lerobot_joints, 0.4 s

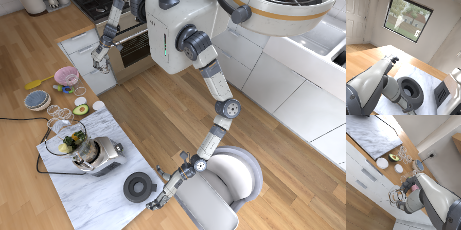R joints 97 111 -140 133 -165 37 -129, 284 -339 1061, 3 -15 -99, 100 10 1, 29, tips 15 23 124, 23 68 125, 7 66 125, -10 43 55, -22 42 51. L joints -10 49 -7 67 -4 26 117, 464 392 1044, 63 -65 -43, -76 -63 -17, 96, tips 14 35 108, 21 -129 107, 4 -130 109, -12 -122 109, -33 -120 90. Torso joints 813. Camera 478 535 1825, -34 -38 -86, -77 64 1
{"right_j1.pos": 97.0, "right_j2.pos": 110.8, "right_j3.pos": -140.1, "right_j4.pos": 133.2, "right_j5.pos": -164.6, "right_j6.pos": 36.7, "right_j7.pos": -128.6, "right_grip.pos": 30, "right_thumb_x.pos": 14.9, "right_thumb_y.pos": 23.2, "right_thumb_z.pos": 124.2, "right_index_x.pos": 22.7, "right_index_y.pos": 68.2, "right_index_z.pos": 125.3, "right_middle_x.pos": 7.0, "right_middle_y.pos": 66.4, "right_middle_z.pos": 124.7, "right_ring_x.pos": -9.8, "right_ring_y.pos": 42.9, "right_ring_z.pos": 55.4, "right_little_x.pos": -21.8, "right_little_y.pos": 41.8, "right_little_z.pos": 50.5, "left_j1.pos": -9.7, "left_j2.pos": 48.9, "left_j3.pos": -6.8, "left_j4.pos": 67.2, "left_j5.pos": -3.9, "left_j6.pos": 26.0, "left_j7.pos": 117.0, "left_grip.pos": 100, "left_thumb_x.pos": 14.0, "left_thumb_y.pos": 35.2, "left_thumb_z.pos": 107.8, "left_index_x.pos": 21.2, "left_index_y.pos": -129.1, "left_index_z.pos": 107.1, "left_middle_x.pos": 4.0, "left_middle_y.pos": -129.8, "left_middle_z.pos": 109.1, "left_ring_x.pos": -12.4, "left_ring_y.pos": -121.7, "left_ring_z.pos": 109.4, "left_little_x.pos": -32.6, "left_little_y.pos": -119.7, "left_little_z.pos": 89.5, "t1.pos": 812.9}

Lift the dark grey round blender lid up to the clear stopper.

{"right_j1.pos": 97.0, "right_j2.pos": 110.8, "right_j3.pos": -140.1, "right_j4.pos": 133.2, "right_j5.pos": -164.6, "right_j6.pos": 36.7, "right_j7.pos": -128.6, "right_grip.pos": 15, "right_thumb_x.pos": 17.9, "right_thumb_y.pos": 47.1, "right_thumb_z.pos": 117.3, "right_index_x.pos": 21.4, "right_index_y.pos": 53.2, "right_index_z.pos": 120.5, "right_middle_x.pos": 6.7, "right_middle_y.pos": 58.3, "right_middle_z.pos": 121.7, "right_ring_x.pos": -9.9, "right_ring_y.pos": 43.0, "right_ring_z.pos": 55.1, "right_little_x.pos": -21.2, "right_little_y.pos": 41.0, "right_little_z.pos": 51.4, "left_j1.pos": -8.0, "left_j2.pos": 47.7, "left_j3.pos": -7.8, "left_j4.pos": 65.1, "left_j5.pos": -4.4, "left_j6.pos": 26.9, "left_j7.pos": 116.4, "left_grip.pos": 100, "left_thumb_x.pos": 15.1, "left_thumb_y.pos": 36.6, "left_thumb_z.pos": 106.4, "left_index_x.pos": 21.1, "left_index_y.pos": -129.7, "left_index_z.pos": 106.5, "left_middle_x.pos": 3.9, "left_middle_y.pos": -130.4, "left_middle_z.pos": 108.7, "left_ring_x.pos": -12.5, "left_ring_y.pos": -129.9, "left_ring_z.pos": 104.4, "left_little_x.pos": -30.6, "left_little_y.pos": -124.7, "left_little_z.pos": 83.5, "t1.pos": 812.9}
